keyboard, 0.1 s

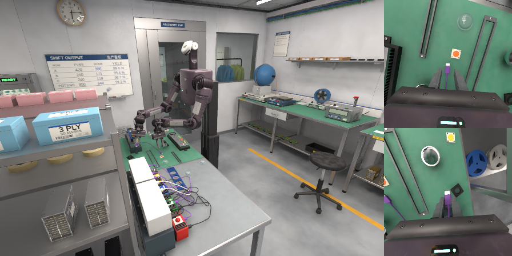R -470 668 1365, -20 96 -17, -93 -24 -26, 16. L -284 717 1416, 14 97 -20, -81 0 -58, 30. Base. Camera 790, -1 36 93, 100 2 0

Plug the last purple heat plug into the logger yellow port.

R> x16 L> f5 w1
